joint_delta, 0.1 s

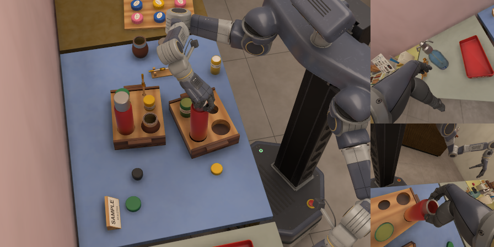R joints 54 85 -63 100 122 -99 -55, 368 -164 254, 0 -1 -100, -34 94 -1, 36, tips 15 20 124, 24 71 125, 7 72 125, -10 42 56, -22 42 51. L joints 65 68 -32 87 56 -103 -6, 486 461 262, 0 0 -100, -100 0 0, 96, tips 15 12 123, 21 -106 124, 4 -106 125, -13 -107 122, -28 -104 102. Torso joints 540. Base. Camera 1028 594 1657, -34 -43 -84, -80 60 1

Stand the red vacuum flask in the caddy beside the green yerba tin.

R502491493508487505497485t503532489i498482495m499483494r500500500l500500500 L500500500500500500500500 B500500500
